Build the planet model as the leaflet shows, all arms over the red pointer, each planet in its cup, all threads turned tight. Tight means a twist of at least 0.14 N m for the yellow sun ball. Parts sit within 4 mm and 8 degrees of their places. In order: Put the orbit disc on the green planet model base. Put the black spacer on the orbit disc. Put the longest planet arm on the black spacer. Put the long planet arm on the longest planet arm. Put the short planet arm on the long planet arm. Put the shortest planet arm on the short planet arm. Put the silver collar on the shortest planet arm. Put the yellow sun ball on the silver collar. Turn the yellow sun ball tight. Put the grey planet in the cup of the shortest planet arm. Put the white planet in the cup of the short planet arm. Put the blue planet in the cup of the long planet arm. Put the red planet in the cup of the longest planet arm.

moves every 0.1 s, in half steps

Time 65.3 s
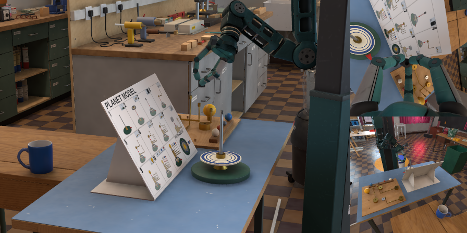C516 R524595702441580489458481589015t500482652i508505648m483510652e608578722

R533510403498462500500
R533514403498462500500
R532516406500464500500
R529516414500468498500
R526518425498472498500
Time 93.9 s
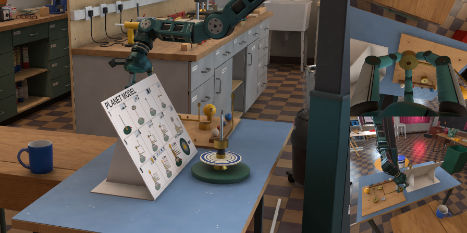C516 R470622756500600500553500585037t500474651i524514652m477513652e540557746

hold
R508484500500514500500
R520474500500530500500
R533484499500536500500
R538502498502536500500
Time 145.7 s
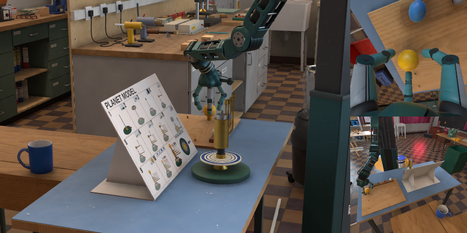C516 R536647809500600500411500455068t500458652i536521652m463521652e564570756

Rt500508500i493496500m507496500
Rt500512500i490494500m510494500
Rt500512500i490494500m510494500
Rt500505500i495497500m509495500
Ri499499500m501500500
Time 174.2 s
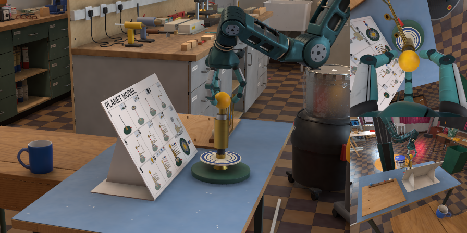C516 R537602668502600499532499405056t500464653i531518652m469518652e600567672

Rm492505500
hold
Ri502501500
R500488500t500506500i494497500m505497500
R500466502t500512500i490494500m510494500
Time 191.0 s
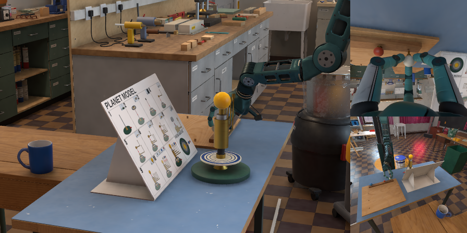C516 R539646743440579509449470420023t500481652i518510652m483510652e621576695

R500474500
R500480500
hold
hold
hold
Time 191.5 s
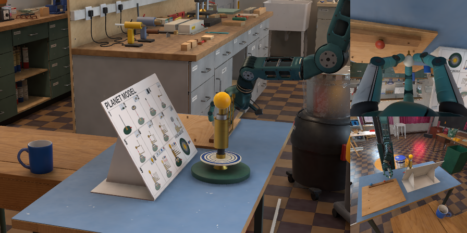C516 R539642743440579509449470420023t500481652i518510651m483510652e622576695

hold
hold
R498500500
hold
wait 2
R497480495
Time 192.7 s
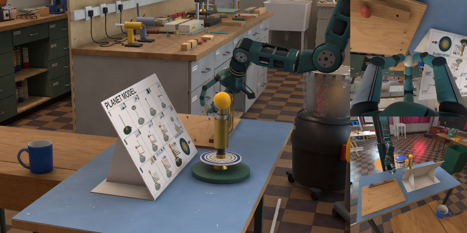C516 R531626736439579504455469416023t500481652i518510651m483510652e620576694

R459428445498484500500
R469430438498482500500
R488434429498482500500
R505438424499482502500
R526446423499484502500
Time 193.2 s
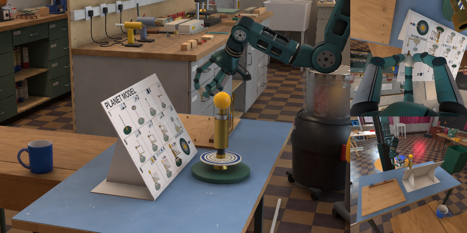C516 R526606716438578493470468410023t500481652i518510651m483510652e617575691

R540454424498484500500
R551462425498484500500
R558470429498484500500
R556482438498484500500
R549492448498486500500
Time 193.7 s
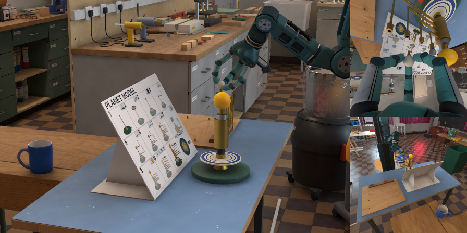C516 R540598698439578484482467407023t500481652i518510651m483510652e629578686

R534502462498488499500
R521508476498492499500
R509508487
hold
hold
hold
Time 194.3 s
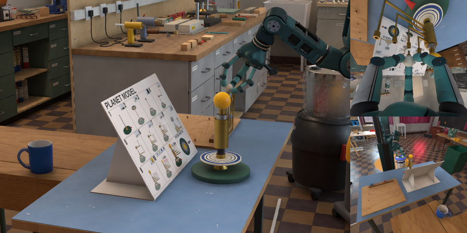C516 R545599692441578480487466407023t500481652i518510651m483510652e635579686

R500506502
R502512501
R502516500
R500514500
hold
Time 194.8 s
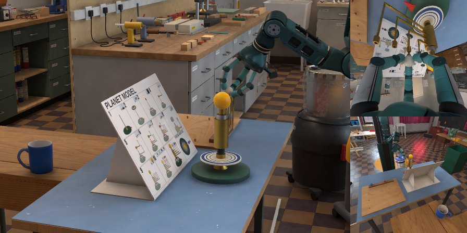C516 R545601692441578480487466407023t500481652i518510651m483510652e637579686

R500502500
hold
hold
R500508500t500505498i493495497m507495497
R500514500t500502499i498498499m502498499
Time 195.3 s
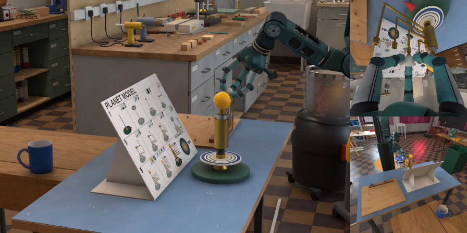C516 R545602692441578480487466407023t500481652i518510651m483510652e637579686

R500512500t500499500i501500500m499500500
Rt500499500i501501500
Rt500498500i502501500m499501500
Rt500497500i502501500m498501500
R500500500t500494500i504503500m496502500
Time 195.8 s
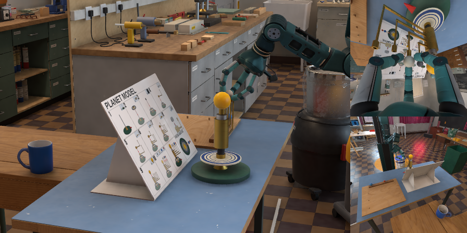C516 R545604692441578480487466407028t500479652i520511652m480511652e638579686

Rt500494500m495503500
Rm497502500
Ri502501500m498501500
R507490502
R518472506
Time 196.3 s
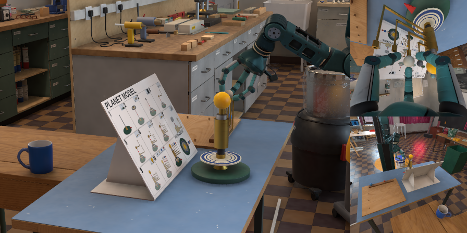C516 R546603692441578480487466407039t500472652i524514652m476514652e638579686

R528460522504504501500
R534456543510516499500
R528468561516526498500
R515488575518530499500
R505506585518532497500t500499501i500500501
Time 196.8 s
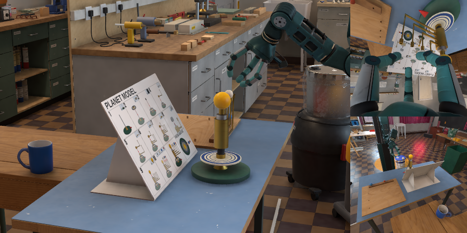C516 R553595706439579498472476407039t500472652i524514652m476514652e639579686

R503520590518532497500
R503528592518532497500
R504534594515532496500
R504538596512532497500
R507540597510530498500
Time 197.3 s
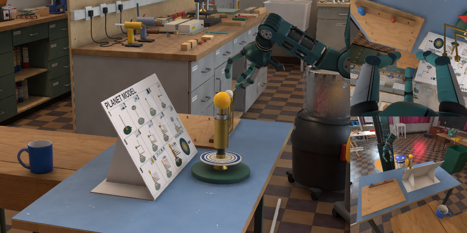C516 R553601729444579524447489416040t500471653i524514653m476514652e635579687

R508544597508526498500
R510546595504524501500
R512548594500522502500
R514550594497518505500
R515554591493516506500
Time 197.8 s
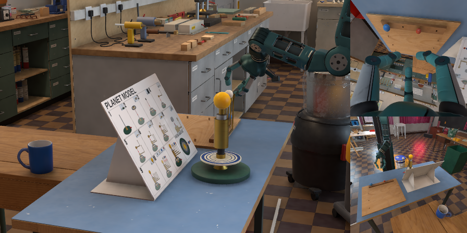C516 R556615759451578539429490430040t500471653i524514653m476514652e629578692

R517556591492514508500
R517558589490512511500
R516562585487510512500
R512562578487506512500
R507562566488504511500
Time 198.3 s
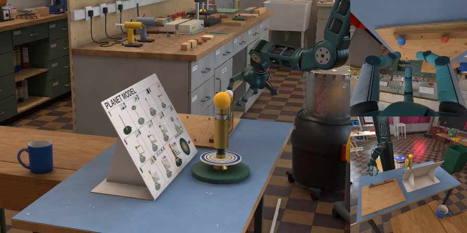C516 R560631782448578535424476439040t500471653i524514653m476514652e623575704

R500552549490502509500
R495538530491500506500
R493524514495498505500
R497510505499500502500
hold
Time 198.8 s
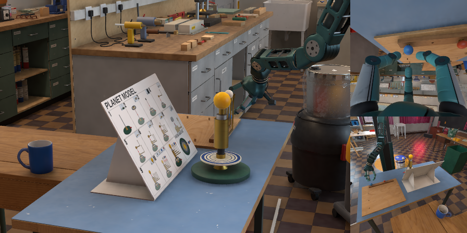C516 R559640790443576530426468441040t500471653i524514653m476514652e619571713

hold
hold
hold
R493518504
R486534508
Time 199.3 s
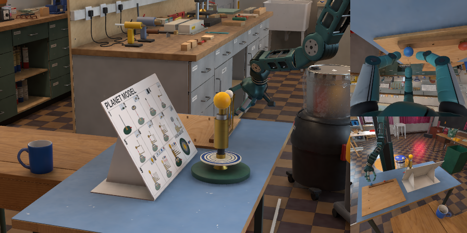C516 R559642790443577531425468442040t500471653i524514653m476514652e618571714

R482534509
R482530509
R484526508
R487520507
R493510504
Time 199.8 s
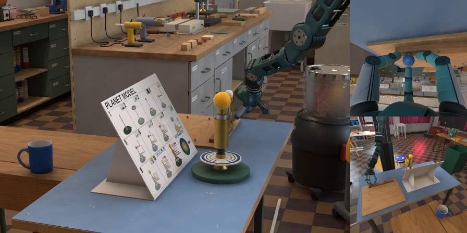C516 R554650793443576531425468442039t500472652i524514653m476514652e610564722

hold
hold
Rt500503500i497498500m502499500
Rt500508500i492495500m507496500
Rt500512500i489494500m510494500
Rt500510500i495497499m510494500
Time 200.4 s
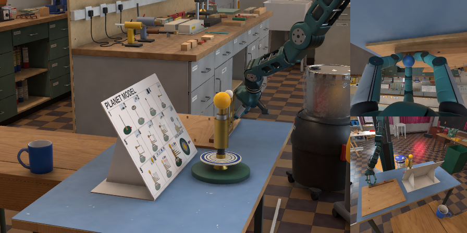C516 R554650793444577531425468442030t500477653i520511653m479512652e609563723

Rt500501499m501499499
Rt500504497i493496496m506497496
Rt500507495i488493494m510494493
Rt500508496
Rm510494495
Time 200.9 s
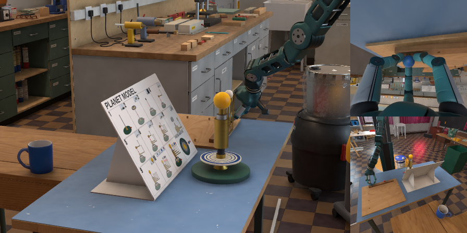C516 R554650793443577531425468442025t500480652i518510653m481511652e609563723

hold
R502498500t500508497
R500490500
R500482500i488493494m511494495
R500476498
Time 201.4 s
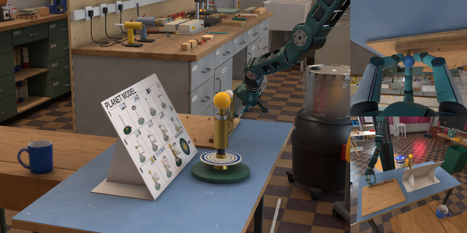C516 R554648793443577531425468442025t500480652i518510653m481511652e610565721

R500472500
R502472500t500509496
R500476500
R500486500
hold
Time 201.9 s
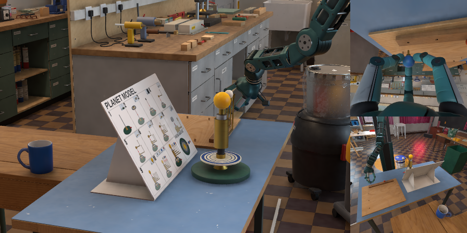C516 R554642793443577531425468442025t500480652i518510652m481511652e613567718

hold
hold
R498480492500496500500
R494460483500490500500
R487444464500484500500
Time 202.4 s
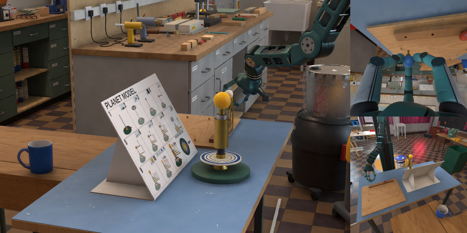C516 R554637791443577529427468439025t500480652i518510652m481511652e615569715

R480434445499480502500
R478434431499476502500
R476440424499472502500
R477444417499470502500
R478448415499470502500
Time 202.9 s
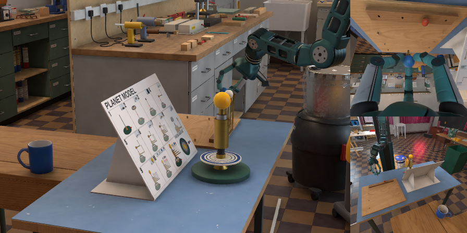C516 R548620772437576514443467425025t500480652i518510652m481511652e622574704

R480452414498470500500
R483454411498468500500
R487456408499466502500
R488458406499466502500
R490460405499466502500
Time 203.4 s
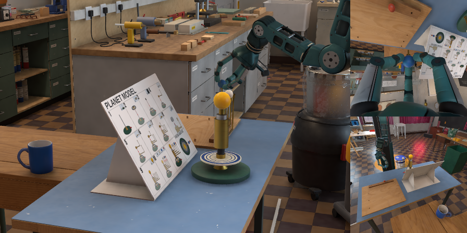C516 R544606744435575493471466411025t500480652i518510652m481511652e627577696

R494464404498466500500
R500468405498464500500
R502470404497464503500
R504474404496464501500
R507480407498464500500
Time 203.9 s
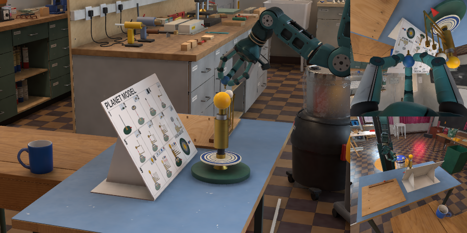C516 R545598717440575471502465406025t500480652i518510652m481511652e631578691

R511490415498466500500
R512498427498470500500
R509506446498478500500
R506510467498486500500
R504508484498492500500
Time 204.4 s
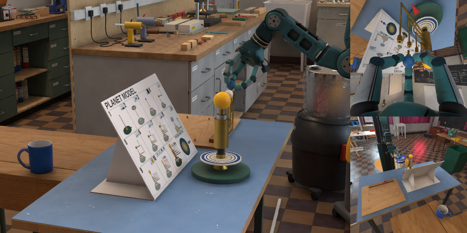C516 R548598702447574459521464409025t500480652i518510652m481511652e636579687

hold
hold
R498508500
R498514500498500500500
R500514500
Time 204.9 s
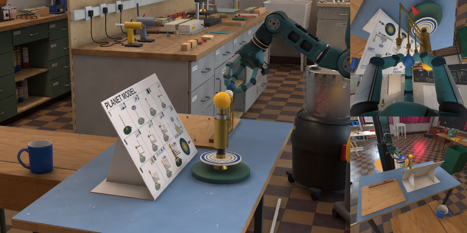C516 R548601702448574457522463410025t500480652i518510652m481511652e637579687

R500512500
R500508500
hold
hold
hold
R500508500t500504498i493497497m506497497
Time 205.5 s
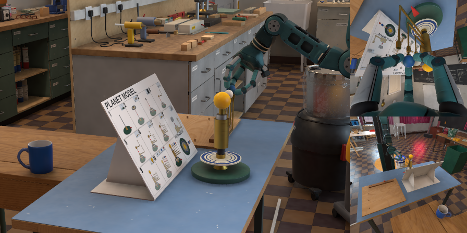C516 R548602702448574457522463410025t500480652i518510652m481511652e638579687

R500516500t500499500i499500500m501500500
Ri501500500m499500500
Rt500499500i501501500m499501500
R500502502t500498500i502501500m498501500
Rt500497500i502501500m498501500
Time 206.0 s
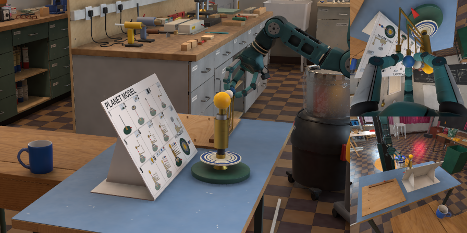C516 R548604702448574457522463410029t500478652i519511653m479512652e639579686

R500500500t500494500i506504500m494503500
hold
Rt500496500m497502500
hold
R505490505t500501500i497498499m501499500
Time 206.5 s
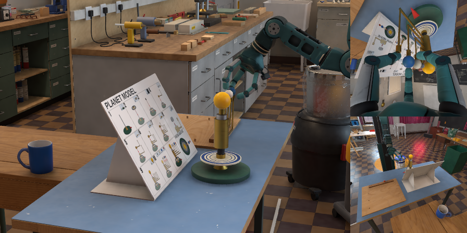C516 R548604702448574457522463410042t500472652i525514653m474515652e639579686

R516476512t500505498i493496497m506497498
R521468517506504499500t500500501i499499499m501500500
R520468520516514498500t500503500i496498499m504497499
R514474523522522496500t500498501i503502501m499500501
R509482527522524496500i502501501
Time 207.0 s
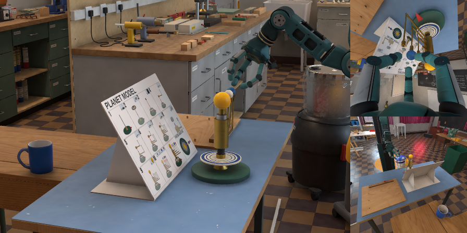C516 R552598706446577467515470406034t500474652i521512651m477513652e640579686

R504492532522526498500
R501502535522528498500
R497508538522528498500
R495514538520528499500
R492520541521530501500
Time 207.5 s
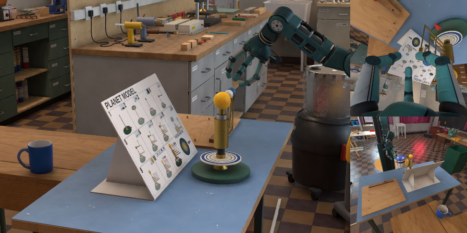C516 R552598718443582501487492401038t500472652i523513652m477514652e640579686

R491528546519530501500
R491536552515532502500
R492542558509534504500
R493550562501534506500
R494560566495534505500
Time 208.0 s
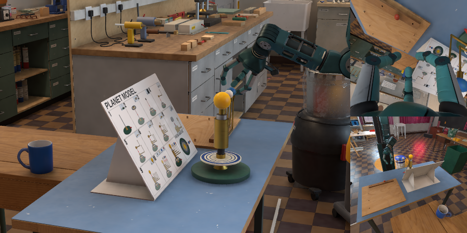C516 R550608733445579527458502409038t500472652i523513652m477514652e636579687

R496564565487532505500
R500564564481528505500
R501564560477524506500
R502568555474524503500
R500566549475522500500
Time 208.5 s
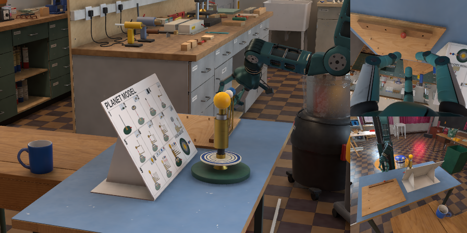C516 R549625749448581527438486423038t500472652i523513652m477514652e627577692

R496564542477520498500
R493554531481516497500
R491540521488510495500
R494524510493506496500
hold
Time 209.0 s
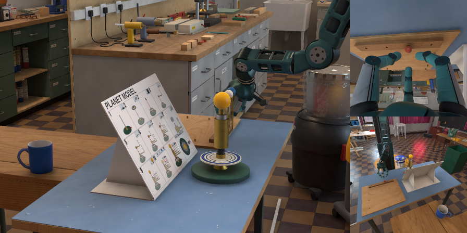C516 R548640758454587519427475437038t500472652i523513652m477514652e616574701

R500500500
hold
hold
R494518501t500502500i499500500m501499500
R491536504t500504499i496498499m504498499
